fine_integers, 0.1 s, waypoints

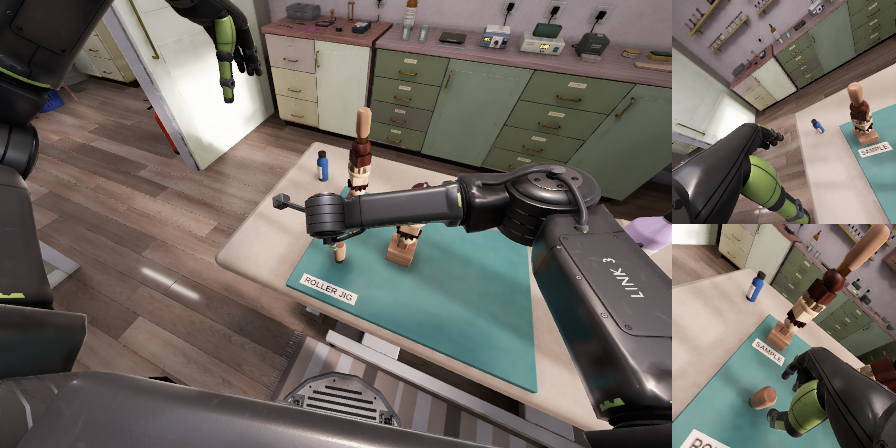R 457 62 138, 0 1 -100, 97 -25 0, 30, tips 15 16 124, 16 78 125, 7 43 74, -10 40 66, -21 39 59. L 533 249 456, 0 0 -100, -100 0 0, 96, tips 15 12 123, 21 -106 124, 4 -106 125, -13 -107 122, -28 -104 102. Camera 99 15 630, 62 10 -78, 16 -99 0
45740,6167,13785,-24753,-19177,-168,2996,1509,1571,12399,1555,7783,12530,654,4350,7448,-982,4003,6599,-2141,3913,5948,53335,24868,45624,22197,-22191,-13,9600,1510,1200,12309,2108,-10564,12424,399,-10618,12530,-1252,-10691,12154,-2811,-10438,10221

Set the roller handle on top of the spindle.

45924,6213,12441,-24748,-19225,-264,3006,1522,1555,12399,1558,7789,12528,655,4351,7458,-1065,4007,6608,-2109,3936,6002,53278,24913,45640,22204,-22188,-6,9600,1510,1200,12309,2108,-10565,12424,399,-10618,12530,-1252,-10691,12154,-2811,-10438,10221
